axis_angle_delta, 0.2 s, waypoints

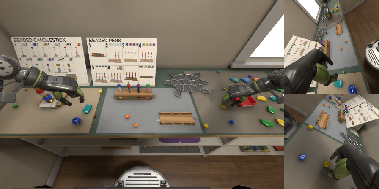R 469 -479 43, -1 0 -100, 25 97 0, 18, tips 15 24 124, 15 70 126, 6 44 74, -10 40 66, -21 39 59. L 381 278 180, 1 0 -100, -34 94 0, 17, tips 15 -24 125, 15 -69 125, 6 -43 74, -10 -40 66, -21 -40 59. Base. Head 0 50. Camera 99 -1 567, 64 0 -77, 0 -100 0

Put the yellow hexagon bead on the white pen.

right position: 0.1 0.3 -0.4; gripper: 1.8; thumb: 0.0 0.1 0.0; index: 0.0 0.0 0.0; middle: 0.0 0.0 -0.1; ring: 0.0 0.0 0.0; little: 0.1 0.0 -0.1
left position: 0.0 0.0 0.0; gripper: 1.8; thumb: 0.0 0.0 0.0; index: 0.0 0.0 0.0; middle: 0.0 0.0 0.0; ring: 0.0 0.0 0.0; little: 0.0 0.0 0.0
base: 0.0 0.0 0.0
